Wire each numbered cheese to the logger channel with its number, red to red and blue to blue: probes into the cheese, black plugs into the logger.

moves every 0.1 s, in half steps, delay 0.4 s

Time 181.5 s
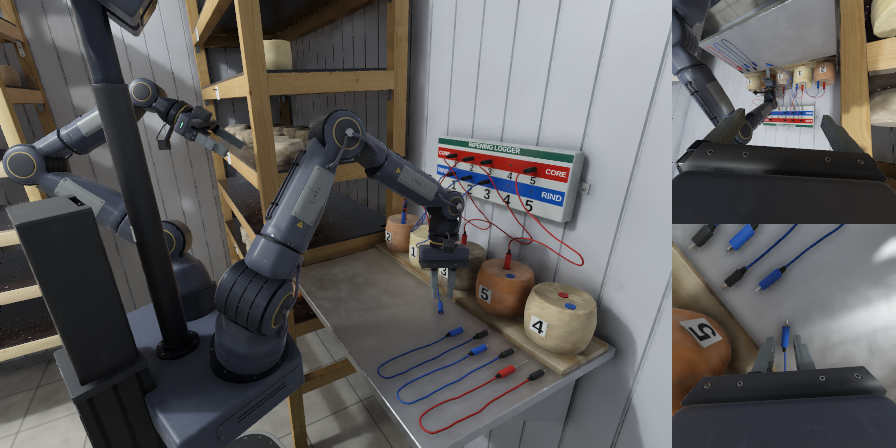C521 R560625430499598483400500508027e499523420 L435533464582558496505500600110e319534448

R498516499
hold
hold
R498500499500500500474
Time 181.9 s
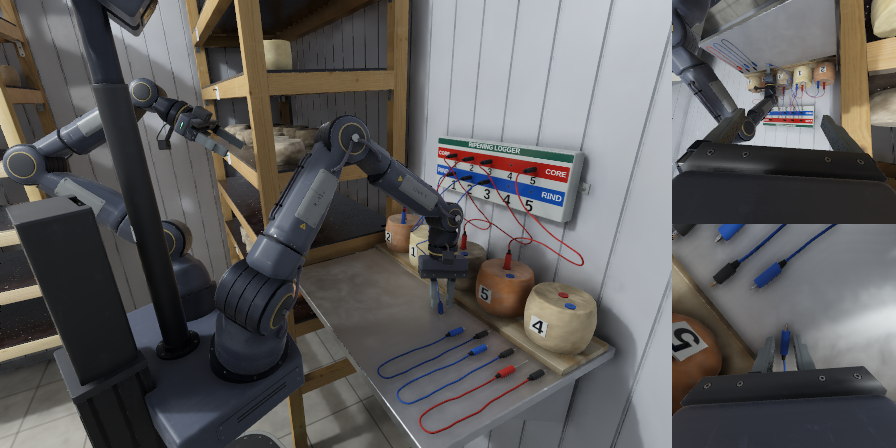C521 R560632430499598482400500507027e501526422 L435533464582558496505500600110e319534448

hold
hold
R501500498
hold
hold
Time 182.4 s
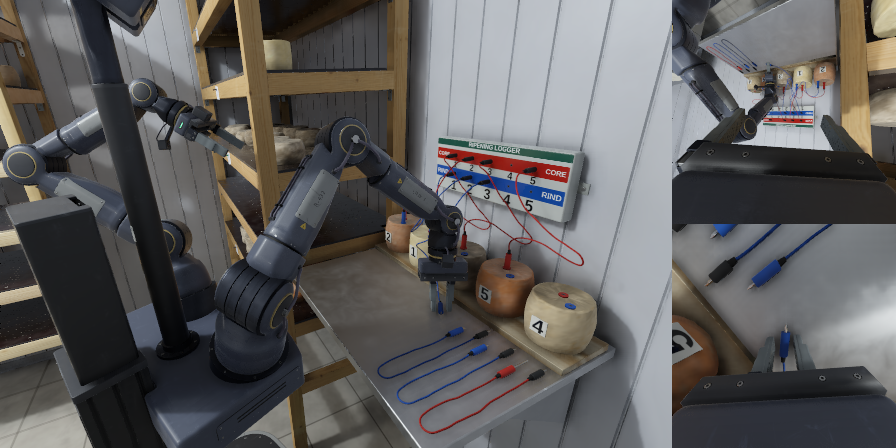C521 R560634430499598483400500507027e502527423 L435533464582558496505500600110e319534448

hold
hold
hold
hold
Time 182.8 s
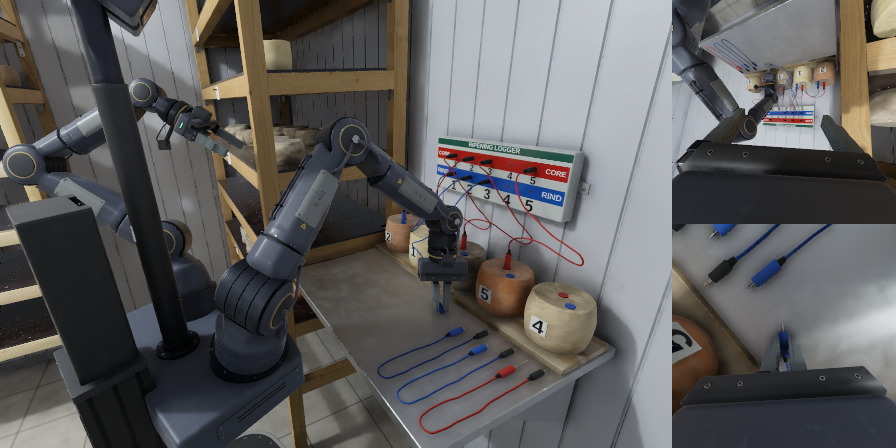C521 R560634430499598482400500507012e502527423 L435533464582558496505500600110e319534448

R501484498
R500464500503502497500
R497440500510508488500
R496422502518518476500
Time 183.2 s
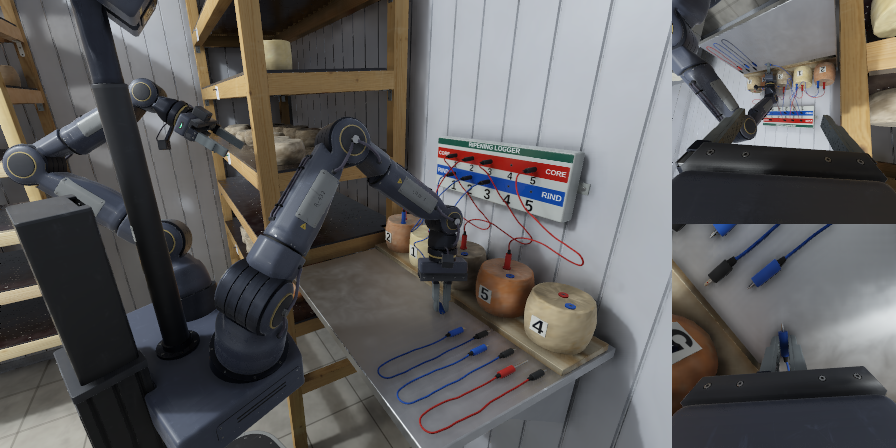C521 R560634430499598482400500507012e502527423 L435533464582558496505500600110e319534448

R495418503528526464500
R495422506536534454500e412434436
R495428506540536450500e406446441
R498430509541536448500
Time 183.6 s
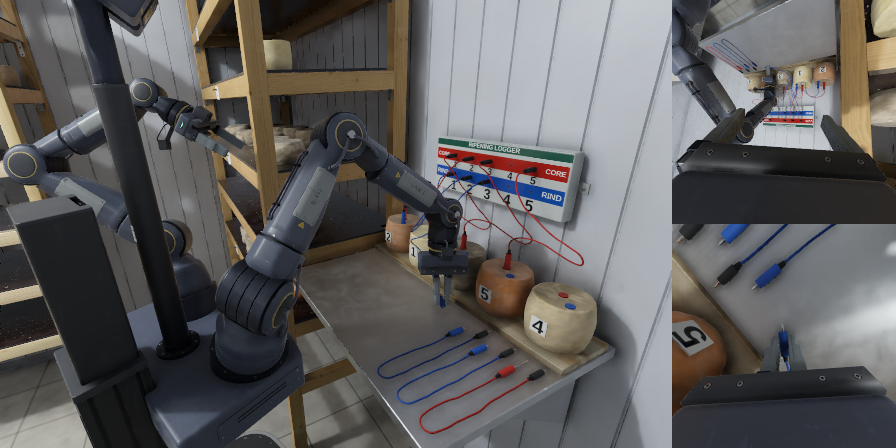C521 R560627430502599485401504509012e498522420 L435533464582558496505500600110e319534448

R505432512546534452500
R513434519550532456500
R525438526556528458500
R533442533559524458500
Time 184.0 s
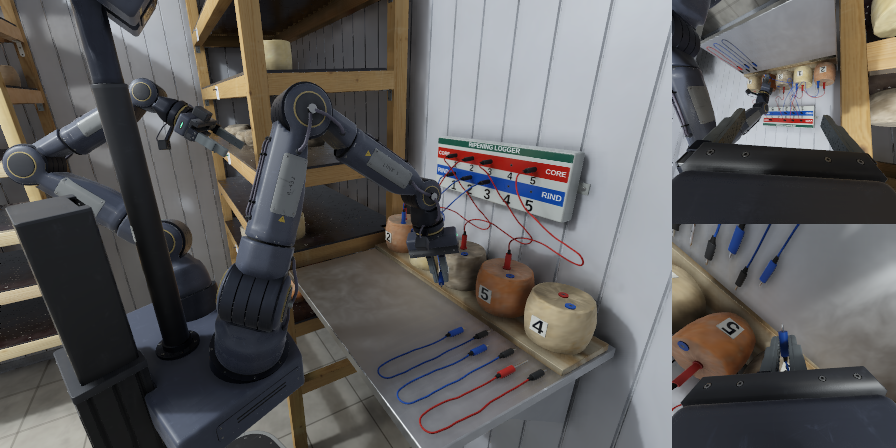C521 R559611431531595505410528535012e481509407 L435533463582558496505500600110e319534449

R537444534562524461500
R540444534564522462500
R551448536564518462500
R559458539561514462500
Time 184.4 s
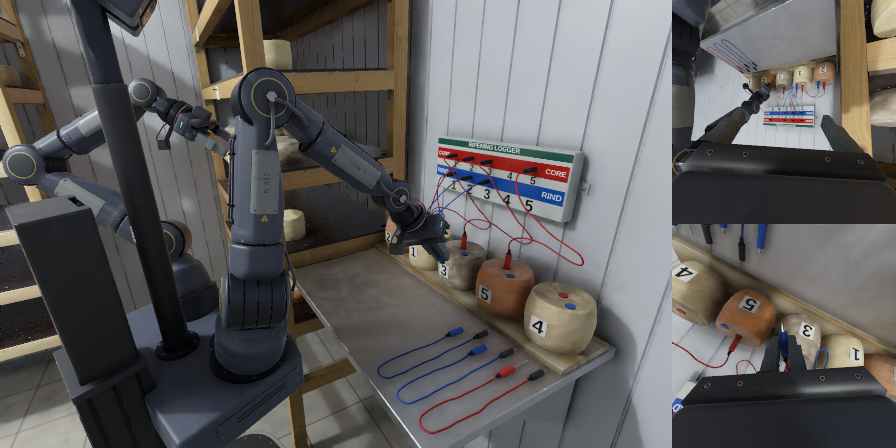C521 R562598435562574525432535565012e469504398 L435533463582558496505500600110e320534449

R554484535546508473500
R542510531531502485500
R525528516516500493500
R510536506505500497500
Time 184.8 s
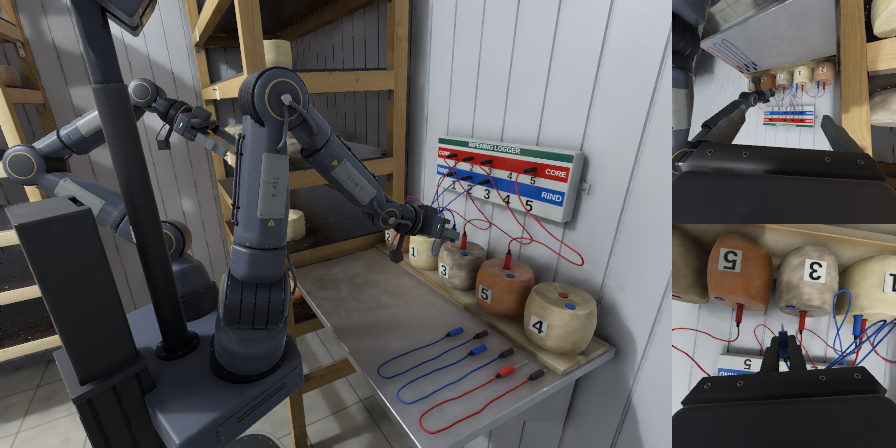C521 R570587442583540539452516586012e477505393 L435533463582557496505500600110e319534448

R503536500501500498500
R498530499
R498518499
R498506499
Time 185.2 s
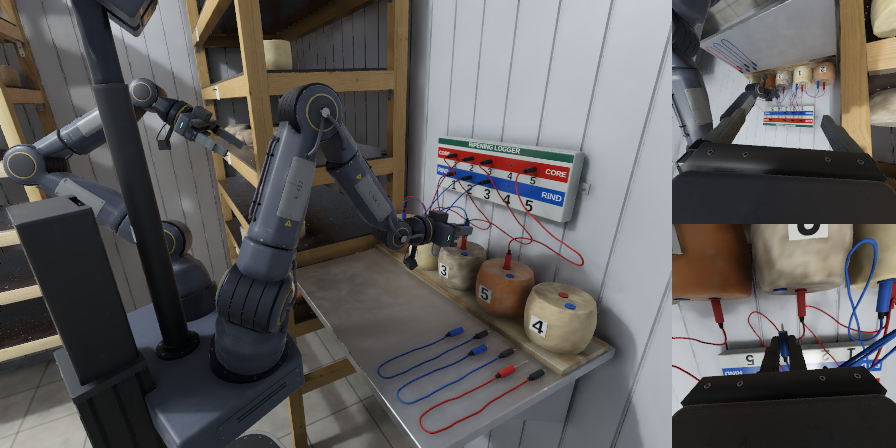C521 R579588449589518543456500590012e489511405 L435533464582558496505500600110e319534448

hold
hold
hold
hold
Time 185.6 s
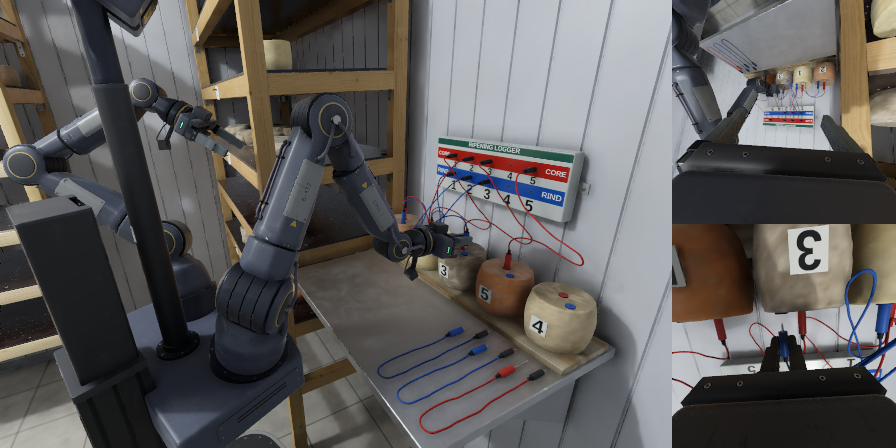C521 R580594449589517543457500590012e493515411 L435533464582558496505500600110e319534448

hold
R498502499
R497508500503500500500
R497510500
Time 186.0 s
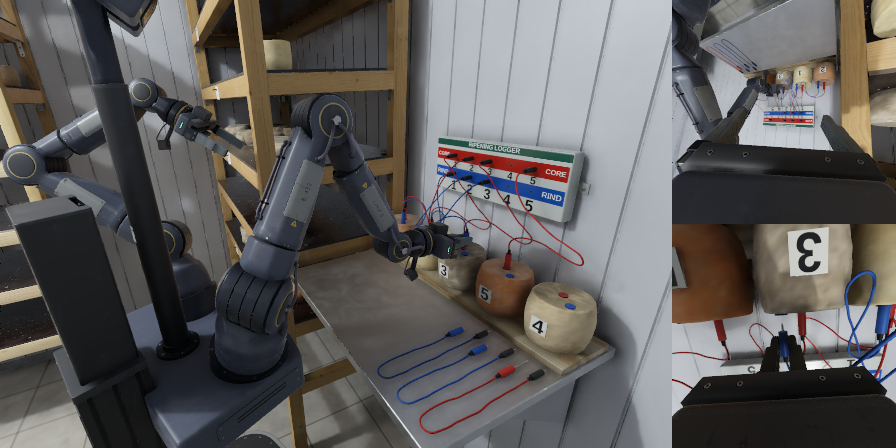C521 R580594449589518543456500590012e493515411 L435533464582558496505500600110e319534448

R498510499
R500512497
R500516497
R500520497
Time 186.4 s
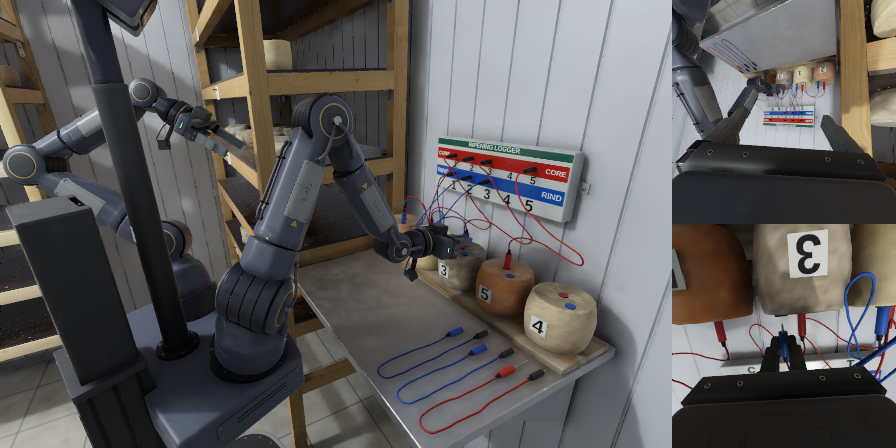C521 R580595449589517543456500590012e493515411 L435533464582558496505500600110e319534448

R497524500
R497530500e509518526
R500534500
R500534500
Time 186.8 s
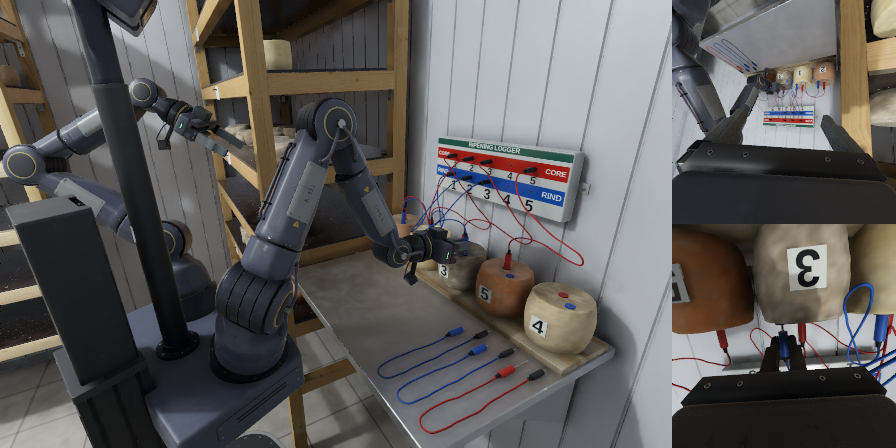C521 R580597449589517543457499590012e495517414 L435533463582558496505500600110e320534449

R498524499
R499510502
R497498500
R497494500
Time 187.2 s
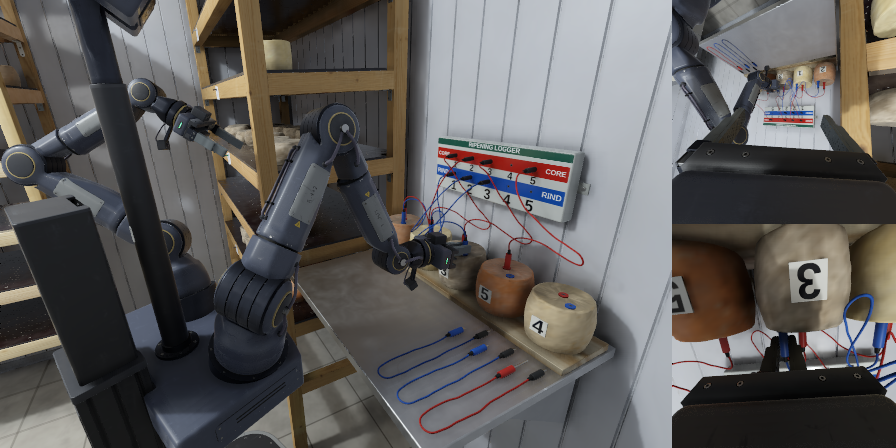C521 R579600449589514543457499590012e497520418 L434533463582557496505500600110e319534448

hold
hold
hold
R497494500500500500510
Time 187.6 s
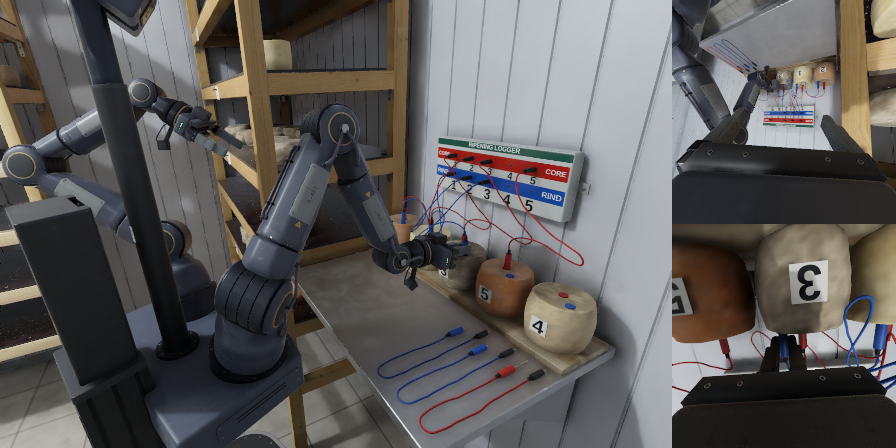C521 R580600449589516543457499590012e496519417 L435533463582557496505500600110e319534448

R497494500500500500507
hold
hold
hold
R500500497
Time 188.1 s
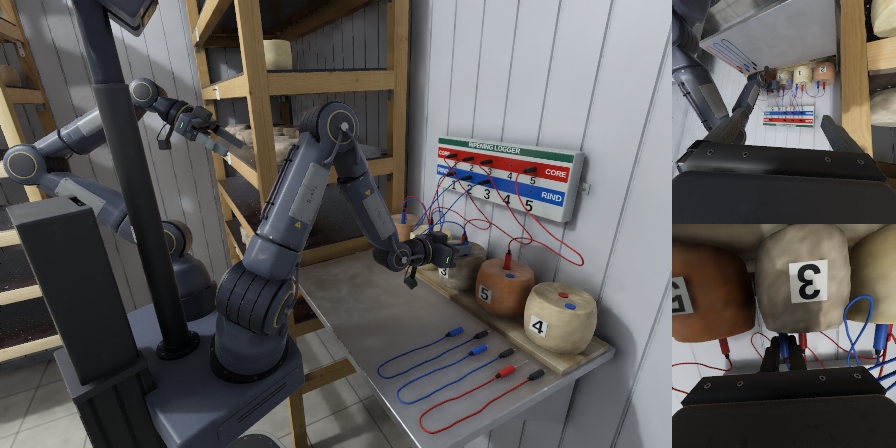C521 R580600449589517543457499590012e495519416 L435533464582558496505500600110e320534448

hold
hold
hold
hold
R491488495
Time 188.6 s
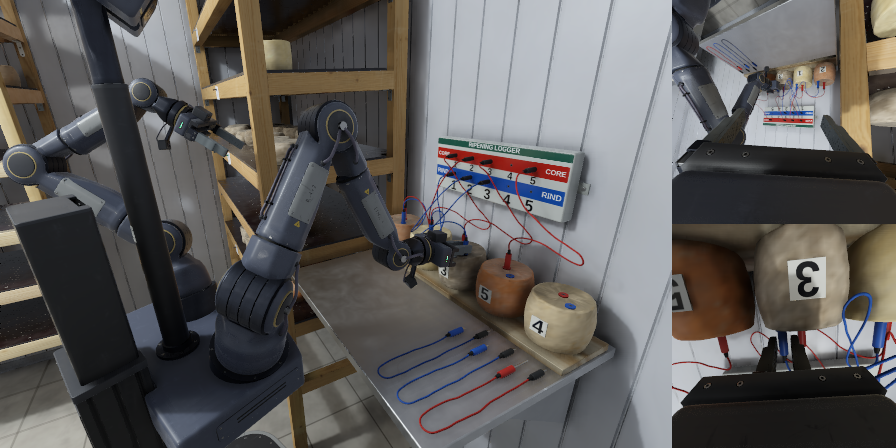C521 R579599449589517543457499590019e495518416 L435533464582558496505500600110e319534448

R482472490
R467446483
R454430474500500500507
R448430459498500506500
R448444443493500515500
R462482421487500528500
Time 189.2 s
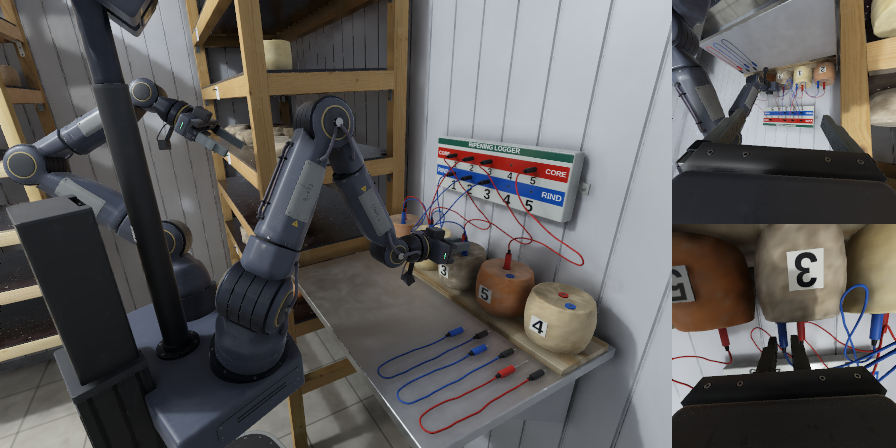C521 R577595448589517543457500590019e493516413 L435533464582558496505500600110e319534448

R475524408482500537500
R497558411480498539500
R512572424482498537500
R524574434484500531500
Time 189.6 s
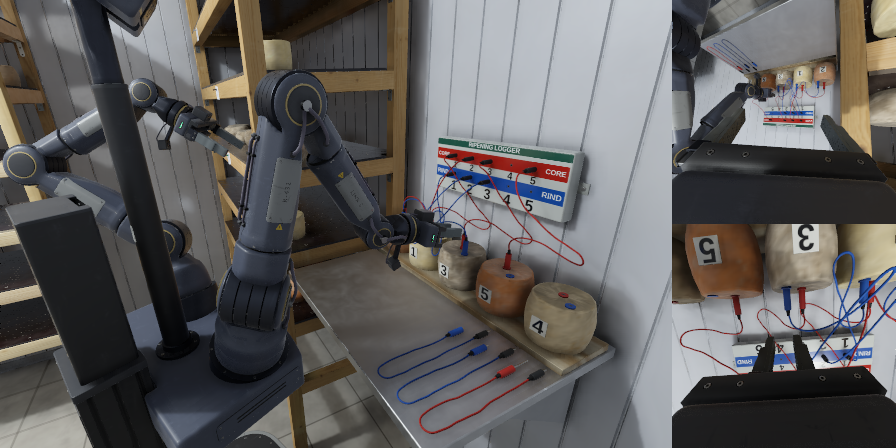C521 R567583439587525542457500590026e482506389 L435533464582557495505500600110e319534449

R525572445485500527500
R523570448486500525500e535504543
R523566451488500524500e542510528
R522562453489500522500e546516513
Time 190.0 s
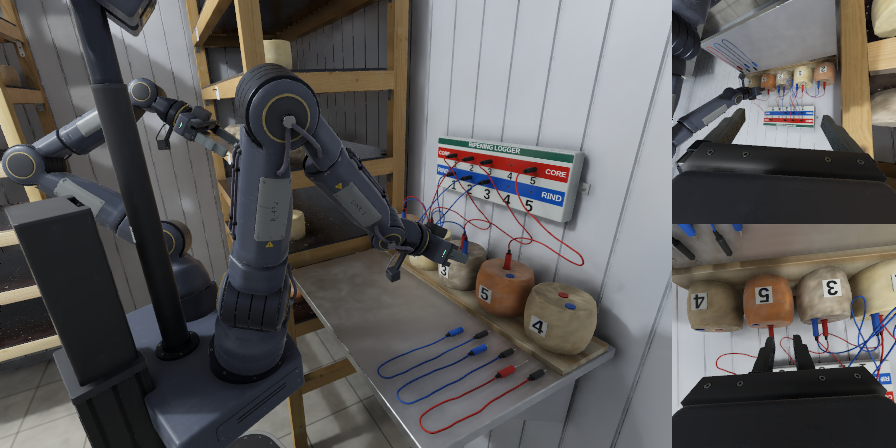C521 R567595421577552538456500590026e481506366 L435533463582558496505500600110e319534449

R521562457490500521500
R517560462491500516500
R510552472495500512500
R504540485496500507500
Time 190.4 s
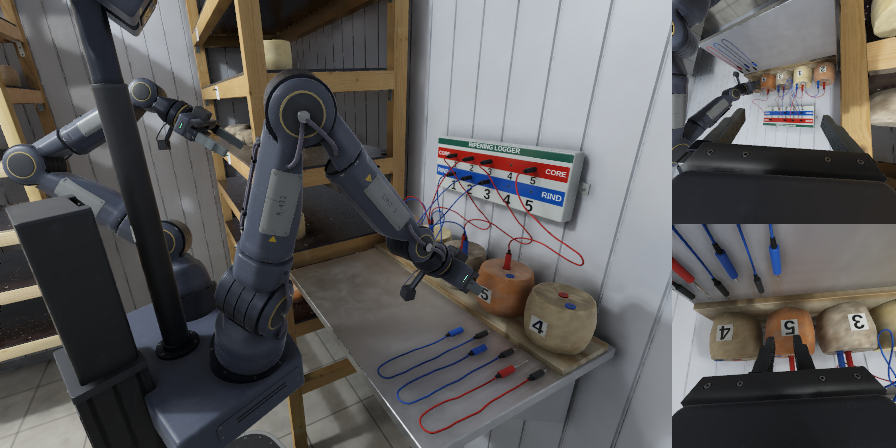C521 R572609411566567533456500590026e487507373 L435533463582557496505500600110e319534448

R502522494
R498510499
hold
hold
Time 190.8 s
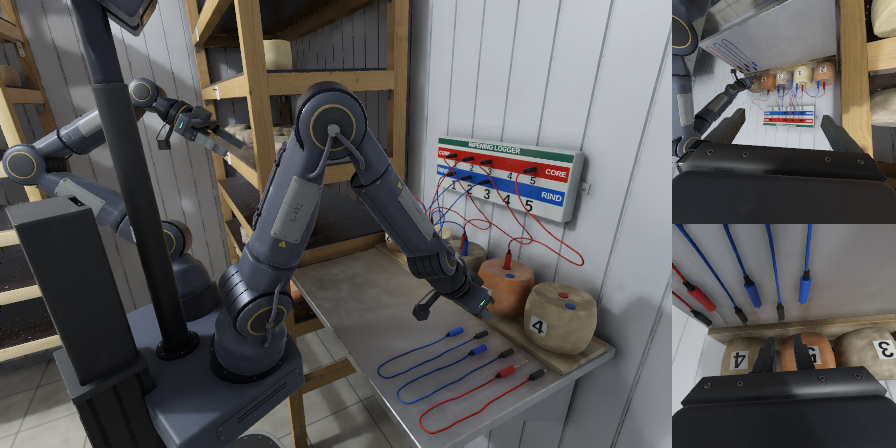C521 R575620405558576529455500590026e497511373 L435533463582558496505500600110e319534448

R498510499
R500522500
R499532502
R498534499
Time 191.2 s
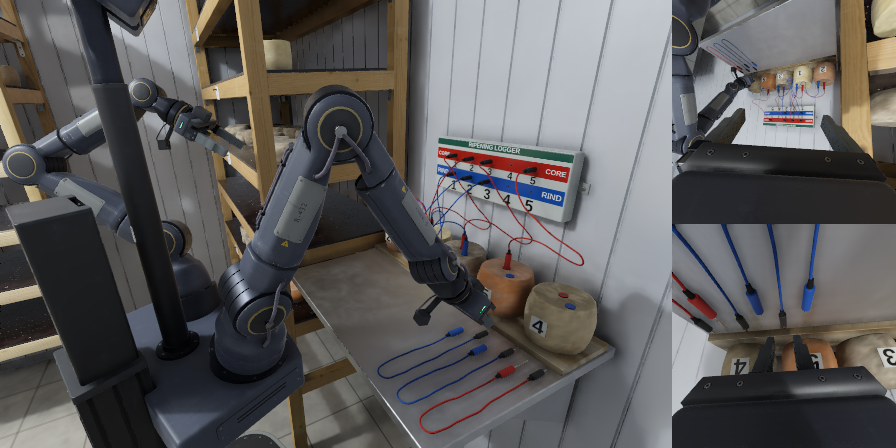C521 R575623404558576529456500590026e500512375 L435533463582558496505500600110e319534448

R498534499500502500500
R498530499
R497516500
hold
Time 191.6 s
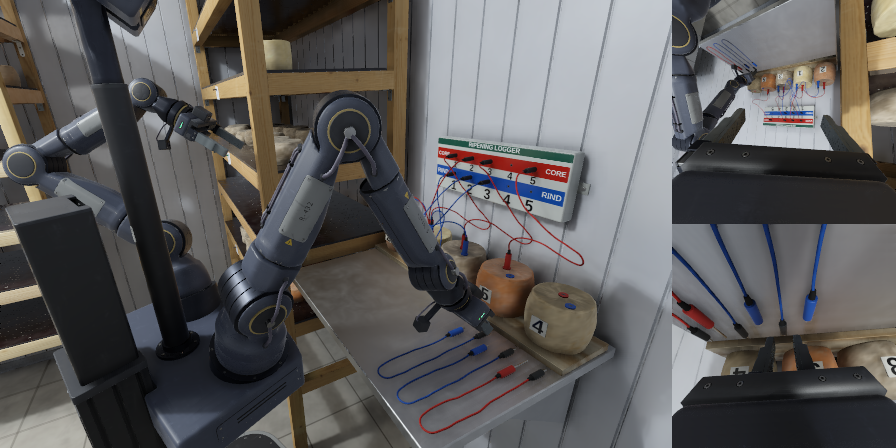C521 R575628404558576529456500590026e503514379 L435533463582558496505500600110e319534448

hold
R498500499500500500475
hold
hold
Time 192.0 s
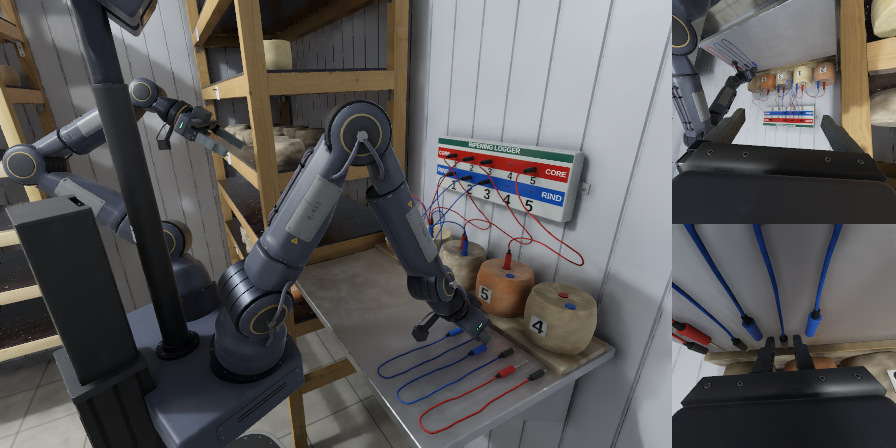C521 R575632404558576528456500590026e507517384 L435533463582558496505500600110e319534448

hold
hold
hold
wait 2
R498486499
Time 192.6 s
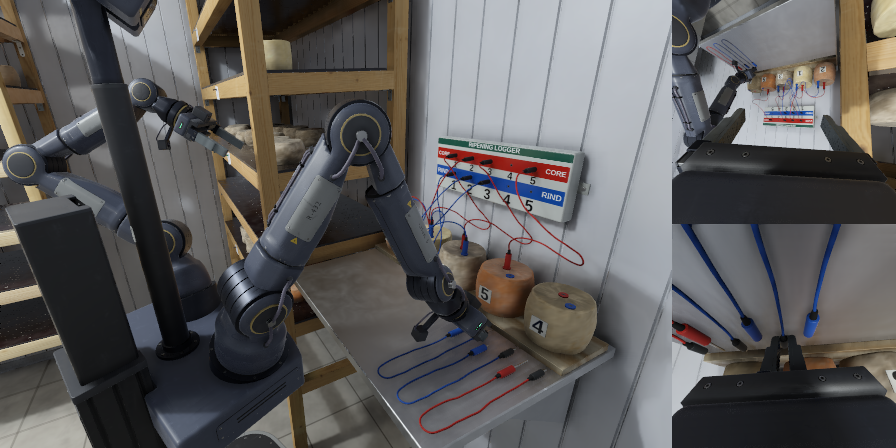C521 R575632404558576528456500590011e507517384 L435533463582558496505500600110e319534448

R495466496
R492436488496502502500
R491418477493504502500
R497414469490508502500
R503426466487510502500
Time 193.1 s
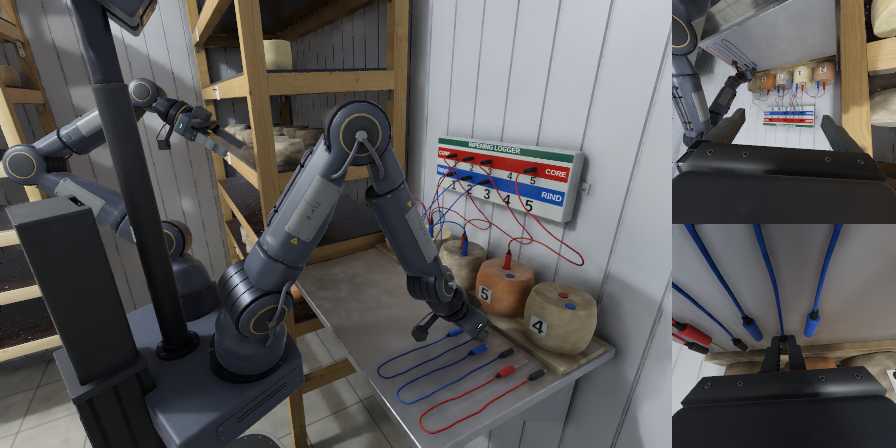C521 R575632404558576528456500590011e507516383 L435533463582558496505500600110e319534448

R506430465485510503500
R503422463483510504500
R503408456481512504500
R505402451481514504500
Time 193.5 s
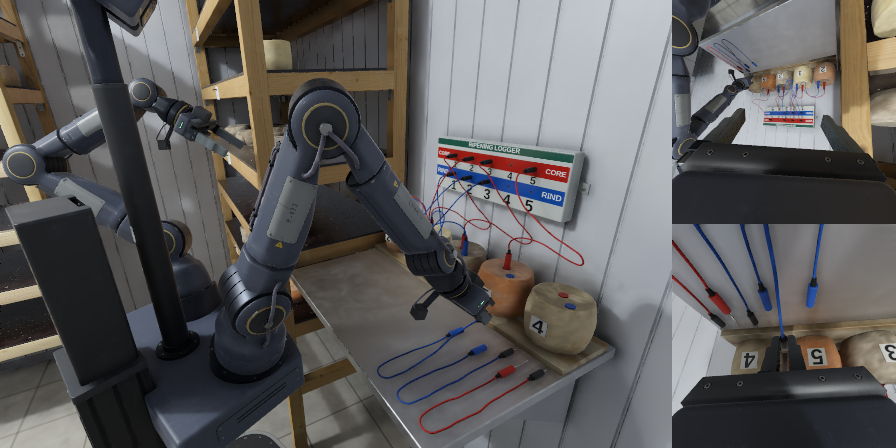C521 R573617400558578523459504591011e494510369 L435533463582558496505500600110e319534449

R506400453481514504500
R500396472485510503500
R494398500
R486410538504496498500
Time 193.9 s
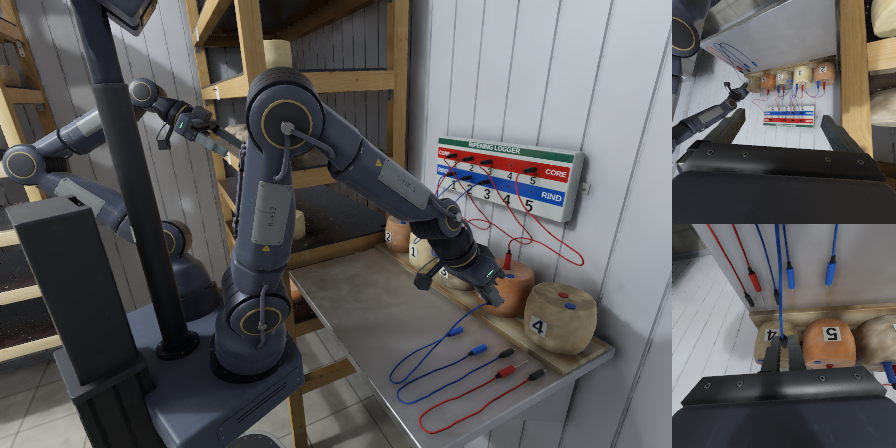C521 R574601392557581509466514593010e482507362 L435533463582558496505500600110e319534448

R480426570515490497500
R477434588522486495500
R479438593524484497500
R484440596524484497500
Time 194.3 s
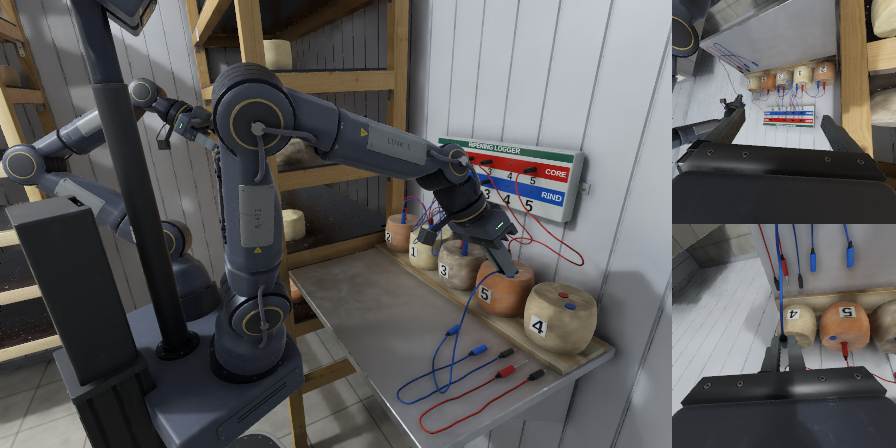C521 R575579386556583497472523593010e474506358 L435533463582558496505500600110e319534448

R495448595522484495500
R524466586517488496500
R554484569510492498500
R559500548506496500500
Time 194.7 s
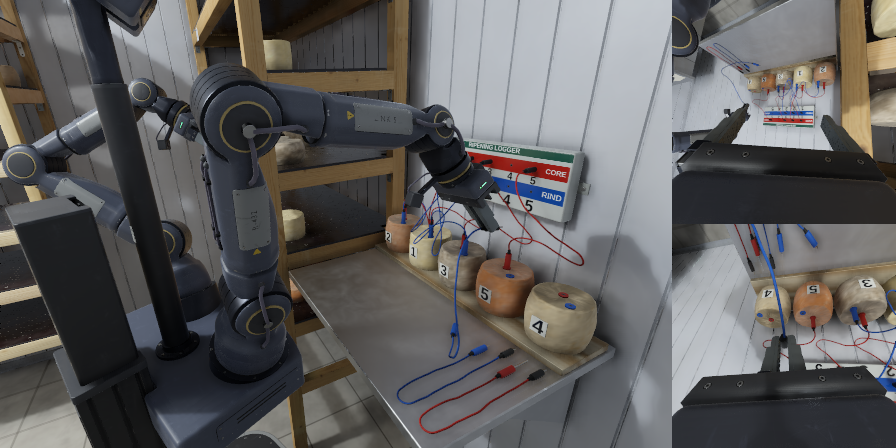C521 R570565403558581513464511593010e471507355 L435533463582558496505500600110e319534448

R551504530
R540506518
R532504514
R531506516
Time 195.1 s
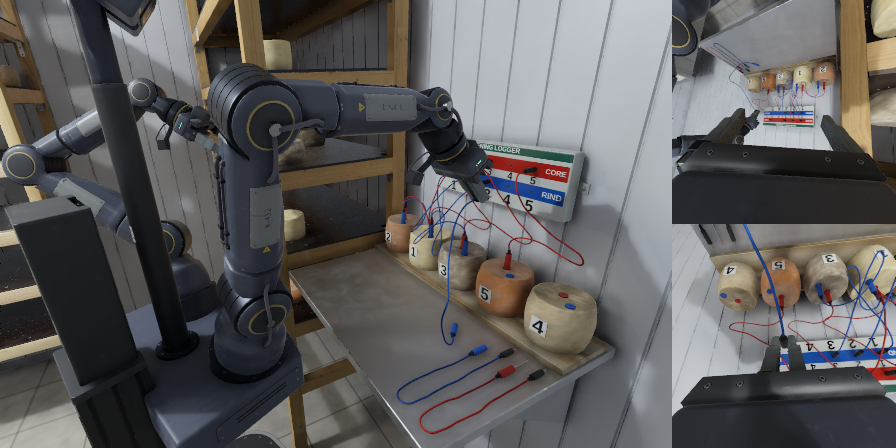C521 R574557420558577527457501590011e478507359 L435533463582557496505500600110e319534448

R530504515
R531504513
R531504513
R532504514
